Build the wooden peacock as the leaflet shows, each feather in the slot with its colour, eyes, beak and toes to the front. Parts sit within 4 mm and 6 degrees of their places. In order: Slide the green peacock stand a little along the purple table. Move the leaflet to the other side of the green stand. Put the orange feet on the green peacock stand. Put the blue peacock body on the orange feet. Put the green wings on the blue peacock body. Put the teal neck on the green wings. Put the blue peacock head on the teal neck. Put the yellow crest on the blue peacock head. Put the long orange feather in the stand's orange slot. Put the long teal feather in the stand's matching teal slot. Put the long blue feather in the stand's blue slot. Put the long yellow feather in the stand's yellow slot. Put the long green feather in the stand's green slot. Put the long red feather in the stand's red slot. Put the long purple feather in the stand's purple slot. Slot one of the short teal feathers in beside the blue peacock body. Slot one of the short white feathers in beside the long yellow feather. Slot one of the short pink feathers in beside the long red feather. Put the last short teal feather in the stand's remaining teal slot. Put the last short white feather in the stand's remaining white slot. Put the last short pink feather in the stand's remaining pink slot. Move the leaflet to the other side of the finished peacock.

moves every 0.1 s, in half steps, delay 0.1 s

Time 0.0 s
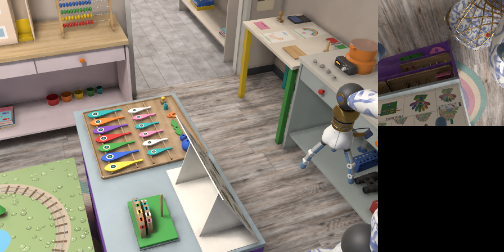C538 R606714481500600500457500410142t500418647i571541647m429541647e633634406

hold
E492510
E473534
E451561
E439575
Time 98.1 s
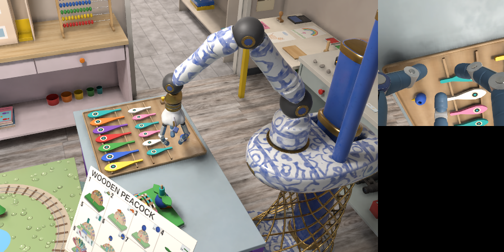C538 R484753554500600499409501543041t500472647i525514647m475514646e540634538

R517530570500520500500
R517534570500518500500
R519534568500518502500
R521536564502518502500
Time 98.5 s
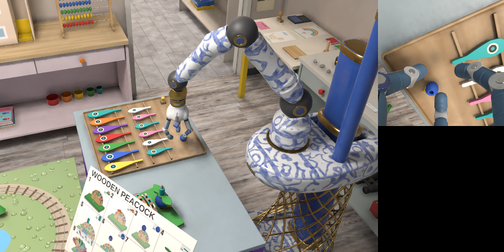C538 R488760569500600499417501556041t500472647i525514647m475514646e536637546

R521534560502516500500
R517532552500514500500
R512524538500510500500
R508514524
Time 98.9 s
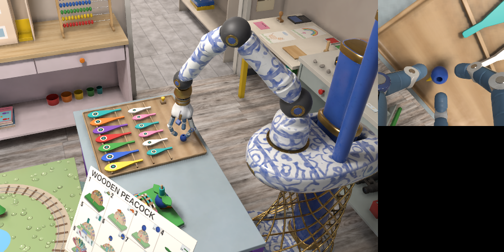C538 R492767582499600499424500565041t500472647i525514647m475514646e532641553

R504508510
R502502502
hold
hold
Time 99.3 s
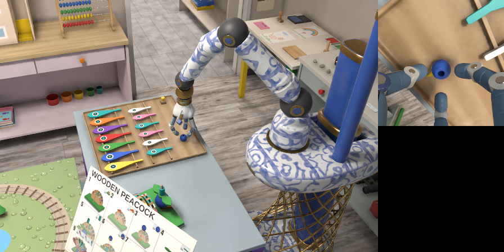C538 R493769584499600499425500566041t500472647i525514647m475514646e532641554

R498508500
R498518502
R500528502
R500534500
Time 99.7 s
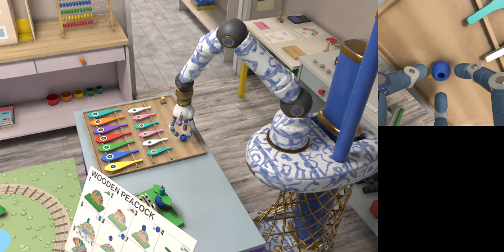C538 R492771584499600499425500566041t500472647i525514647m475514646e530643555

R500528500
R500516500
R500506500
hold
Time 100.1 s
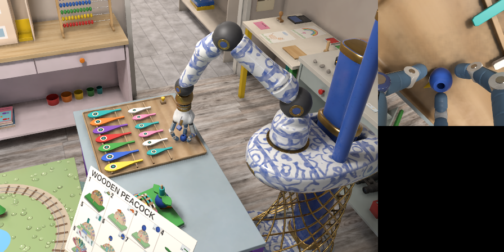C538 R492776584500600499425500566041t500472647i525514647m475514646e528646556

R500500500
R500500500
Rt500503500i497499500m502499500
Rt500505500i495498500m504498500
Rt500505500
Rt500505500i495497500m504498500
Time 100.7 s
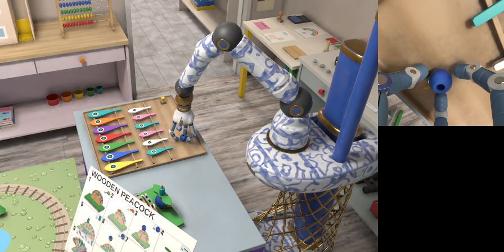C538 R492777584499600499425500566035t500475647i522513647m477513646e528646556

Rt500505500i495497500m504498500
Rt500505500i495497500
Rt500501500i499499500m501499500
Rt500503498i495497497m504498498
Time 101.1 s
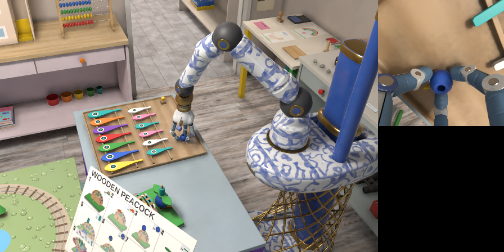C538 R492777584499600499425500566027t500480647i518511647m480512647e528646556

Rt500505498i492495496m507496497
R500496500t500505498
R500490500i493496497
R500482500
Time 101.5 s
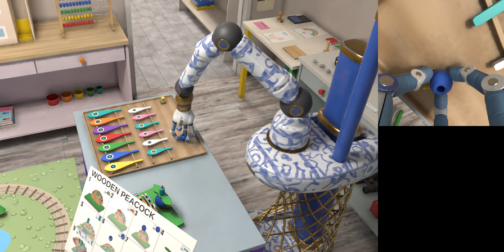C538 R492776584499600499425500566026t500480646i517510647m480511646e528645556

R502478500
R504476498
R506476498
R508478498
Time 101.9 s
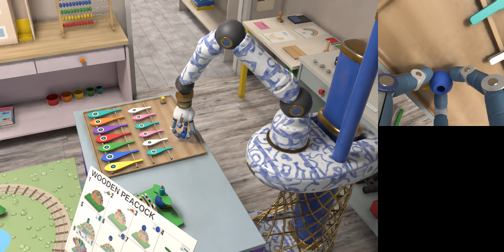C538 R493771584499600499425500566026t500480646i517510647m480511646e531642555

R508482498
R504490498
hold
hold
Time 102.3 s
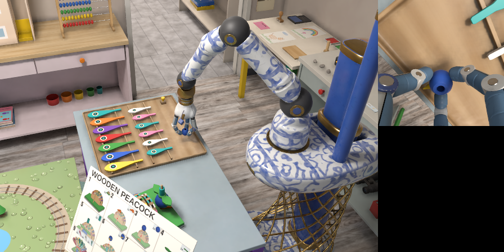C538 R494768584499600499425500566026t500480646i517510647m480511646e533640554

R496492484496498498500
R492484464490494496500
R487476436484488494500
R481468410480484494500
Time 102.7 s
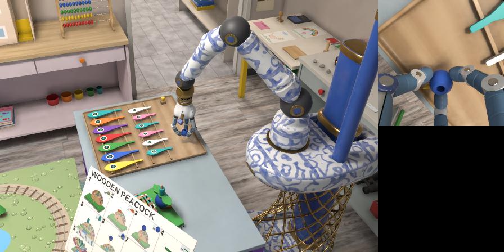C538 R493766578501600494423505563026t500480646i517510647m480511646e534639552

R475462390480480494500
R471460380480478494500
R471458376482480496500
R471458376486482498500
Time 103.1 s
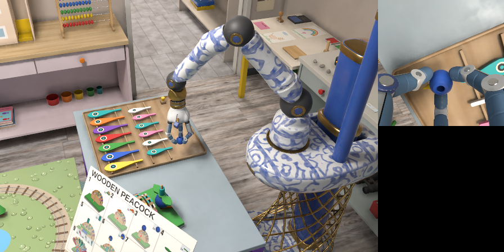C538 R488757553508598481415516549026t500480646i517510647m480511646e536637545

R471458376494484500500
R473458372500488502500
R475460372508494504500
R475462370514498506500
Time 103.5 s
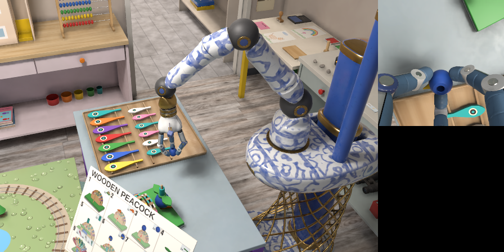C538 R483749529510597479410518540026t500480646i517510647m480511646e538635537

R477466370518500508500
R479472374520500508500
R483480394520500508500
R487490416516500506500
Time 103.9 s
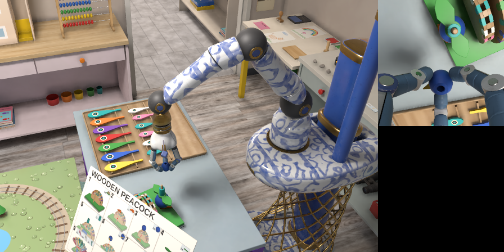C538 R477741498505600494409507540026t500480646i517510647m480511646e542637517

R493500448508500504500
R496508476
R498508494
R500506500
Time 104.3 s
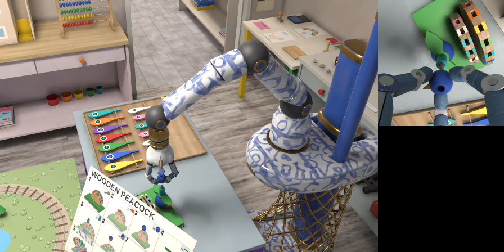C538 R476742488503600500409502541026t500480646i517510647m480511646e541640512

hold
R500500500
Ri493497497m507497497
R500500500
hold
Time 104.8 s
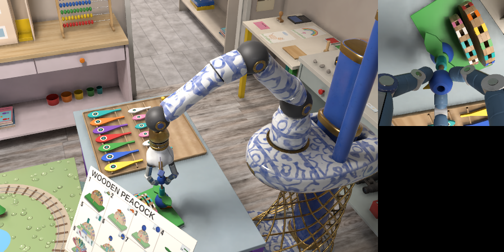C538 R476742488502600500409502541026t500480646i517510647m481511646e541640512

R500502500
R500506500
R502512500
R502516500
